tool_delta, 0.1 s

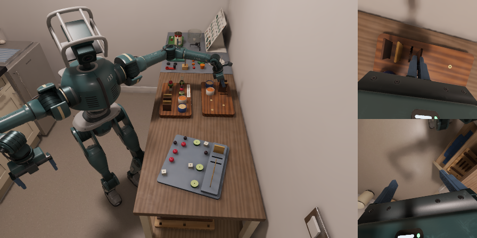R -545 778 474, 0 100 0, 72 0 69, 110. L 316 912 1282, 40 92 -2, -4 0 -100, 5. Base. Camera 1011, 0 70 72, 100 0 0

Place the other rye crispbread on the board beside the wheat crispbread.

L503494501500500500502 B500500500
